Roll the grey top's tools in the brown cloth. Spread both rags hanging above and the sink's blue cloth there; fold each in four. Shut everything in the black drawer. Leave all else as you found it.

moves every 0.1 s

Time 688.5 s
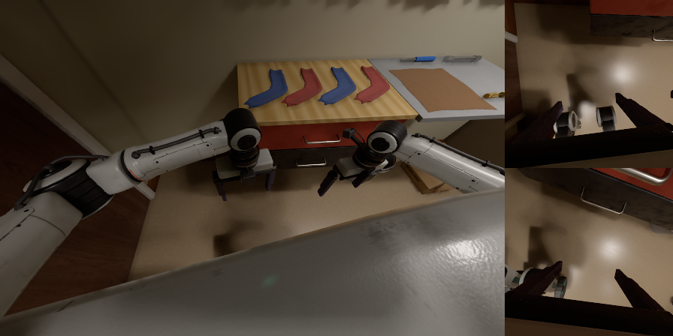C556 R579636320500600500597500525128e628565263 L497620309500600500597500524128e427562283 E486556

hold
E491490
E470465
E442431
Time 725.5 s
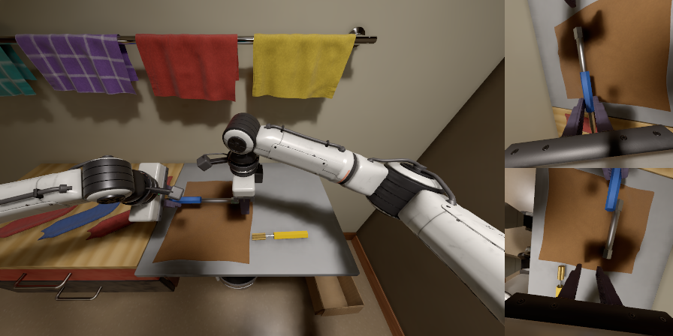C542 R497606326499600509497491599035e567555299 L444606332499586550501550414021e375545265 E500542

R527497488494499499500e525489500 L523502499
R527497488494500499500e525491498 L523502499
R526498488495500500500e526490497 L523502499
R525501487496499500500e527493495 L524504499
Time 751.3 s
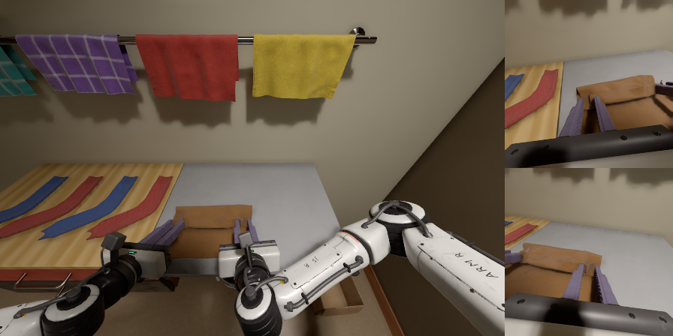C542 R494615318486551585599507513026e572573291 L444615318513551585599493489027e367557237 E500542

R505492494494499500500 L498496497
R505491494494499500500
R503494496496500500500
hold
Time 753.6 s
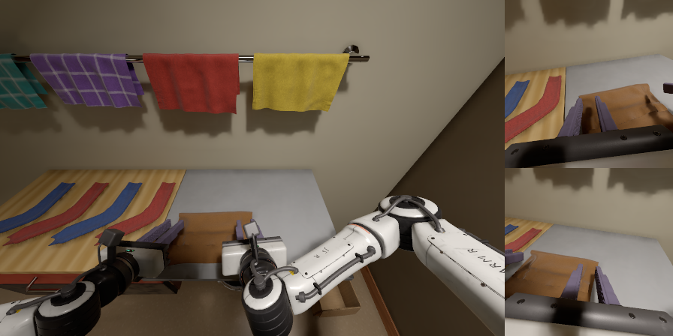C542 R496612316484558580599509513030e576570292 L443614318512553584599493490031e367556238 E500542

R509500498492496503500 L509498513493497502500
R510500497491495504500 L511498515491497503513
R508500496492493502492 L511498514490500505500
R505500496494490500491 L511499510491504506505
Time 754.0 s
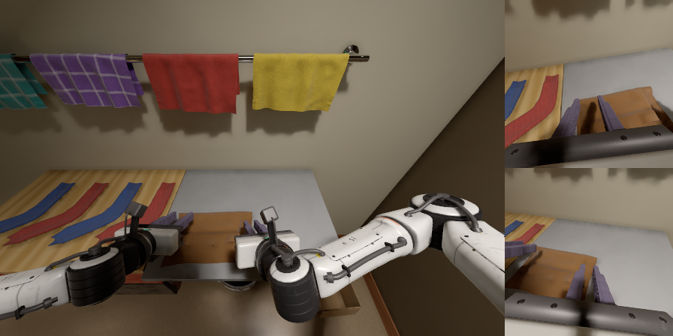C542 R500612315476566571597515520019e588566290 L448613324507564576600497493044e372562249 E500542

R502501497496489498500 L509499506492508507500
R500502496498488497500e516485498 L508499504492510508506
R499503496499488496500e514486499 L508499503492510509500
R500503496499488496500e513487498 L508499503492510508505
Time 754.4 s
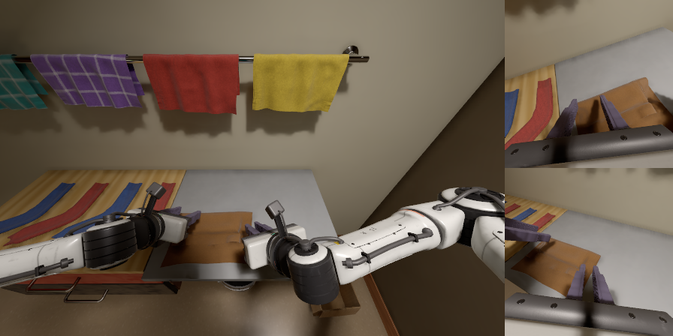C542 R500613313467570563593512536018e596560289 L452613326508574567597508479055e375561257 E500542

R500503496498488496500e513487498 L507500503492510508500
R500503496498487496496e512487497 L507499503492510508505
R500503497498488496500e511487498 L507499503492510509500
R500503496499488497495 L508499503492510509505
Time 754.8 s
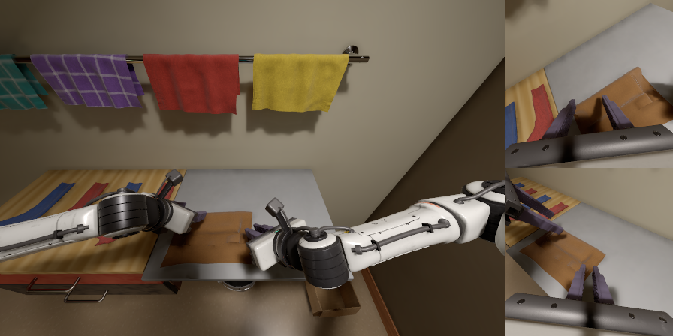C542 R500614311460574554585507553018e601555288 L455613327508583556591517463065e379559265 E500542

R500503495499488496500 L508499503492510508500
R500503496498488496500 L507498503492510508505
R500503496498488496500 L506498503492510508500
R501503496499488496500 L507499503492510508505
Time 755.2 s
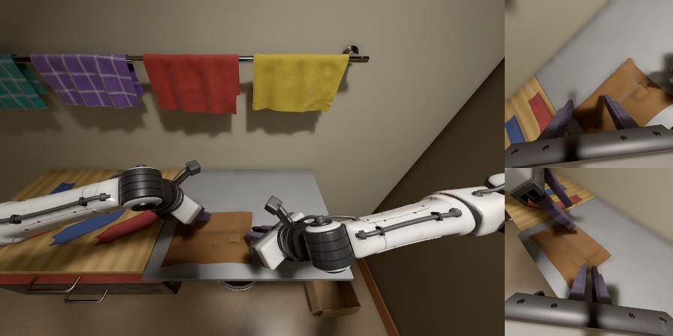C542 R500616309455578545574504568013e604550287 L458612329505590544582522446075e385557273 E500542

R501503496499488496500e504483501 L507499502493510508500
R500503496498488497497 L506499502493510508504
R497503495500488497500 L506500501493511506500
R495504495502488498496 L507502500494513504503
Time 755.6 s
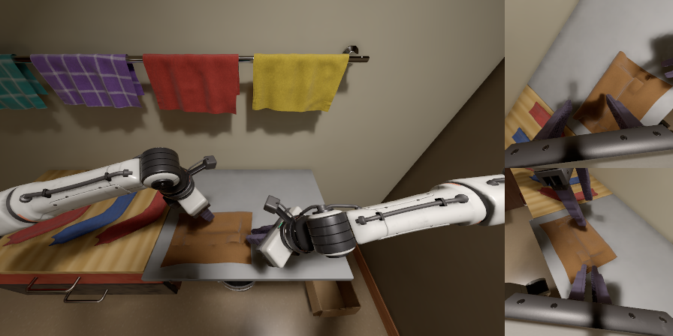C542 R500617308452580536562501579013e605544288 L461612330501594534571524433084e391556280 E500542

R493504495503487498500 L508503499494514503500
R493505496503488498500 L508503498494514502504
R493505496503488499500 L507503498494513502500
R493504495503488499500 L507503498494513502503
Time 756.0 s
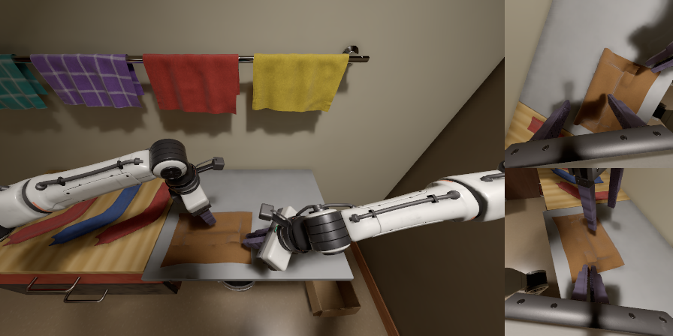C542 R497619305448580529544495590008e604542289 L464613329503597524552519416091e394555283 E500542

R493504495503488499500 L508503498494514503500
R493505495503488499503 L507503499495514503504e508494508
R493505495503488498503 L507503499495514502500
R493504495503488498493 L507503498494514502503
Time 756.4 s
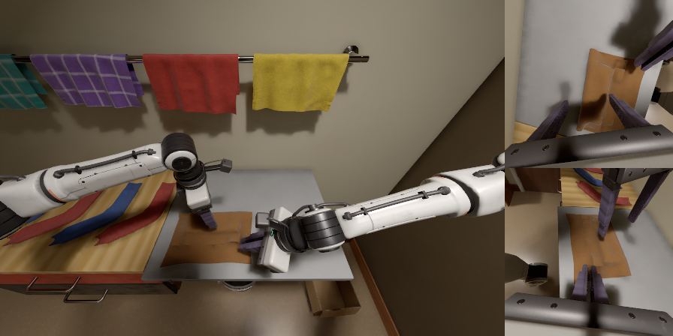C542 R494621303445580523526490596008e601540290 L468615328503599514531513406098e398553287 E500542

R493504495503488498500 L507503498494514502500
R494505495503488499500e489489506 L506503498494513502503
R494505496503489499500e490489506 L505503498495512502500
R495504497503491499500e491494504 L505503498495511502500
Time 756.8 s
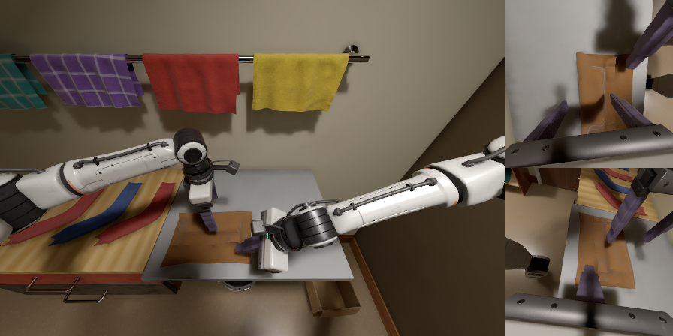C542 R491623301443580517508485599000e597536293 L470616327502600505511504401104e402553290 E500542

R496502497502493499500e494495503 L505502499496509502500
R497502497501494499500 L503501500498507501500
L501500500
L500500500500501500500
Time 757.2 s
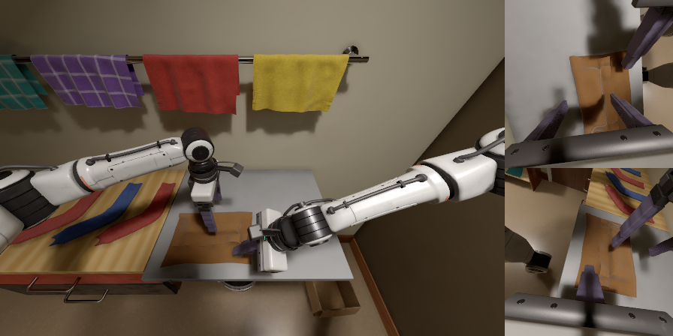C542 R490625300443581514499483598000e595534294 L472617327500600500501500400104e405553291 E500542

hold
hold
R499501500 L501503499
R497503499 L502507498499500500493
